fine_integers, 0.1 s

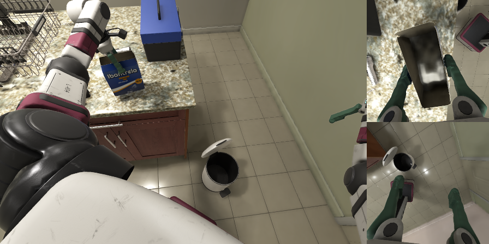R 586 -301 1134, 11 -9 -99, -13 -99 8, 100. L 469 553 1106, 17 -14 -98, -64 -77 0, 71. Camera 109 34 1577, 44 25 -86, 50 -87 0
58586,-30146,113389,30466,-1876,1713,10000,46856,55322,110557,28679,-10343,3136,7134

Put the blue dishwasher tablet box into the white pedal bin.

58579,-30179,113373,30471,-1876,1718,10000,46879,55339,110930,28691,-10353,3155,6900
